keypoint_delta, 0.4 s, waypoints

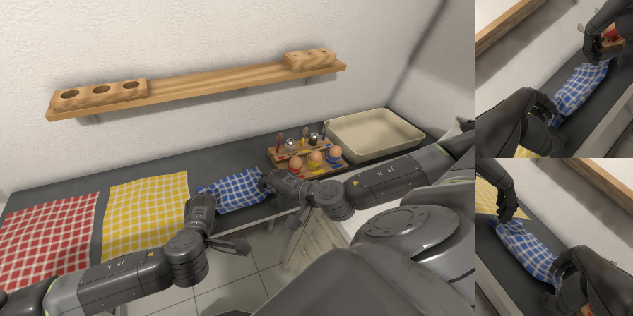R 94 546 376, -22 94 27, -60 -35 72, 36, tips 15 21 124, 21 73 125, 4 72 126, -13 73 122, -28 75 109. L -74 546 303, 0 94 35, -1 35 -94, 37, tips 15 -21 125, 21 -72 125, 4 -73 126, -13 -73 122, -27 -75 109. Base. Head -34 46. Camera 574, 0 72 70, 100 0 0

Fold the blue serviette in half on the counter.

R503486491512502483507507493t500500501i500501500m500501500r500500500l500500500 L500485493500500485500510479t500499500i500500500m500500500r500500500l500500500 B500500500 E499499
